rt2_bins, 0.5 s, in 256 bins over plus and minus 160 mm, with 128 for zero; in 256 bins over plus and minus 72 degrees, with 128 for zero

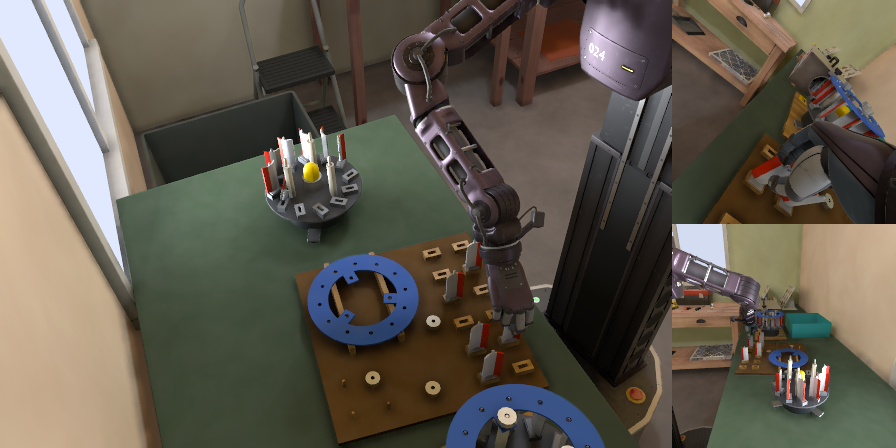R 403 142 944, 0 0 -100, 31 95 0, 14, tips 13 26 104, 20 53 105, 5 53 106, -8 34 56, -17 33 50. Base. Camera 901 555 1853, -29 -62 -73, -86 51 -9

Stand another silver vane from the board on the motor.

0 128 128 128 128 128 128 246 128 133 128 128 123 128 128 122 128 128 128 128 128 128 128 128 128 128
